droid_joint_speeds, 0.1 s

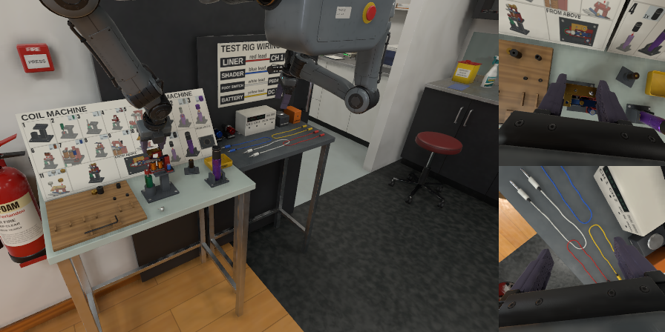R joints -10 5 -11 120 31 -99 95, 391 -218 1098, 19 8 -98, 91 -40 14, 94. L joints -7 90 -58 123 7 -33 -94, 298 415 1060, 50 0 -87, -1 -100 0, 47. Torso joints 711. Base. Camera -601 650 1523, 70 -50 -51, -56 -83 5

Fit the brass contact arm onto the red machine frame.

[0.00, 0.00, 0.00, 0.00, 0.00, 0.00, 0.00, 0.00, 0.00, -0.02, 0.00, -0.03, 0.01, 0.01, -0.01, 0.61, 0.000, 0.000, 0.000, 0.00]
